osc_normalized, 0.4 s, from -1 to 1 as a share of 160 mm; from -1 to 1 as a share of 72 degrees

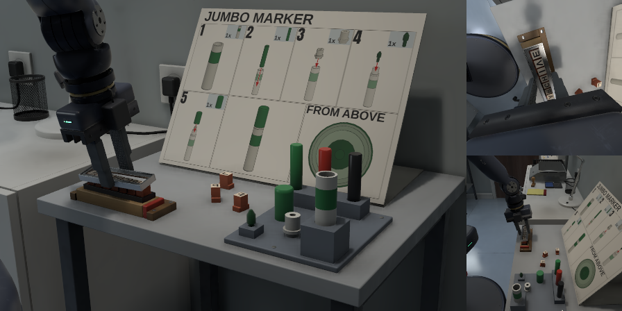R 385 227 54, 21 4 -98, 90 39 21, 33. Base. Camera 58 -608 345, 51 81 -29, 84 -54 -2

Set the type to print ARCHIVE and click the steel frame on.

[0.017, -0.012, -0.012, 0.030, 0.010, 0.000, 0.62, 0.000, 0.000, 0.000]
